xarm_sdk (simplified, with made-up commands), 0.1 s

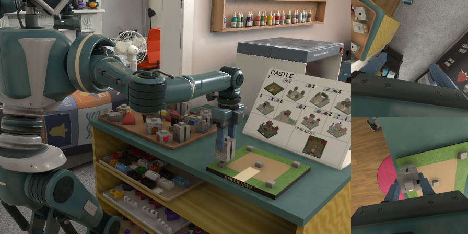R 141 -616 897, 0 -1 -100, 93 -36 0, 44. L 478 233 1102, 0 0 -100, 0 100 0, 110. Base. Camera -820 -830 1322, 88 35 -33, 38 -93 2
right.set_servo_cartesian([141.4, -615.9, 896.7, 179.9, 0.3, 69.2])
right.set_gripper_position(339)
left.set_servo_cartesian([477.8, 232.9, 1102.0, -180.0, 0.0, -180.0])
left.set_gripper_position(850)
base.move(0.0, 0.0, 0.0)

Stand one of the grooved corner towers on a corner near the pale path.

right.set_servo_cartesian([141.6, -613.7, 892.7, 179.9, 0.4, 69.3])
right.set_gripper_position(298)
left.set_servo_cartesian([477.7, 233.0, 1101.8, -180.0, 0.0, -180.0])
base.move(-0.2, -0.1, 0.0)
